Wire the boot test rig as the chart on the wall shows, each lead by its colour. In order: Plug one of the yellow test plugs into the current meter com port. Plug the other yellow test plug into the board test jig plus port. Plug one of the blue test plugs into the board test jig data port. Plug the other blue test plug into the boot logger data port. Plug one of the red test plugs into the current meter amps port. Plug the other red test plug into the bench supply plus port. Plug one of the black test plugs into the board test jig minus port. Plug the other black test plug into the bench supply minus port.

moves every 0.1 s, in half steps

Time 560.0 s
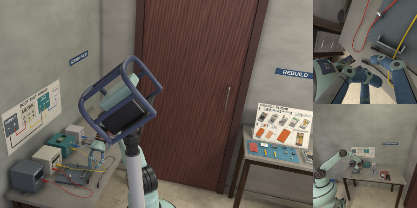C526 R429776593488575435516566574029t500525611i518511646m482511646e462673572

R552538508504450502500
R533554492501462502500
R516552484500478500500
R505536487502490499500
R502518492
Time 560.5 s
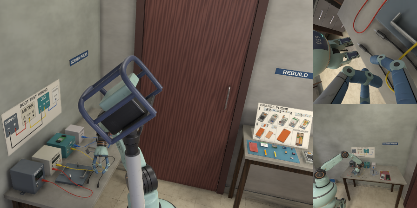C526 R438787592506576436493565576029t500525611i518511646m482511646e459679574

R499506498501498502500
R499500498
hold
R499500498
R499504488
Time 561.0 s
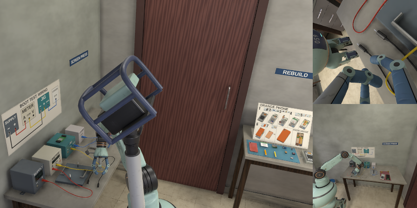C526 R438788591506577436492564576029t500525611i518511646m482511646e459679574

R499510477
R498516465
R498522458499498498500
R497526468
R498524482
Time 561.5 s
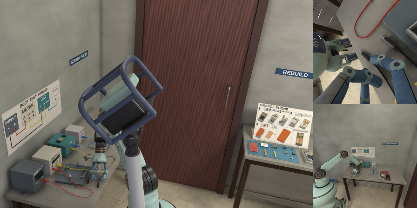C526 R437793583507576436492565576029t500525611i518511646m482511646e456679572

R500514493
hold
hold
hold
hold
R498504501
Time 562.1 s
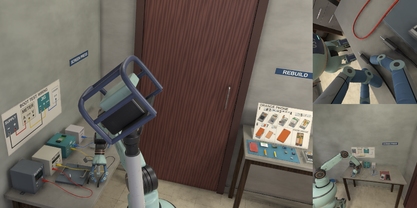C526 R437795582507576436492565576029t500525611i518511646m482511646e456679572

R498508501
R500510500
R500508500
R500508500501500502500
R500510500
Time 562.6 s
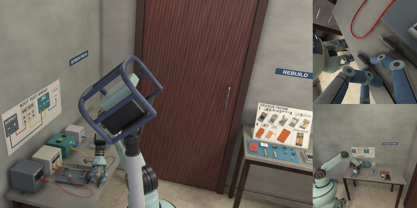C526 R437797582507577436492564576029t500525611i518511646m482511646e455681573

R500510500
R500498500i500501501
Ri500504502m499504502
hold
Ri500501501m499501501
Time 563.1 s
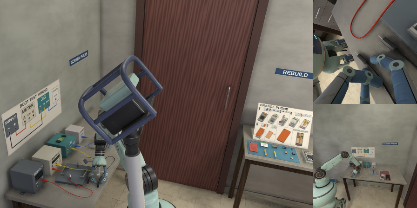C526 R437797582507577436491564576029t500525611i518511647m482511647e456681573

Ri500501500
hold
R502502499i501501499m499500500
R502506499
Ri502501499m498501500
R500504500
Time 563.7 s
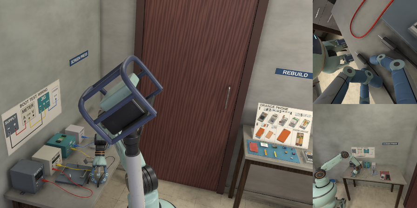C526 R437798582507577436492564576028t500525611i518510646m482509646e456681573

hold
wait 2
R500504500
R500506500
hold
hold
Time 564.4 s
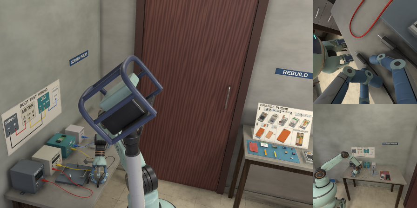C526 R438798582507577436492564576028t500525611i519509645m482508645e456681573

Ri498503502m499505502
Ri495503502m499507503
Ri492500501m508501501
Ri486495493m514495493
Ri489495494
Ri491496494m509496494
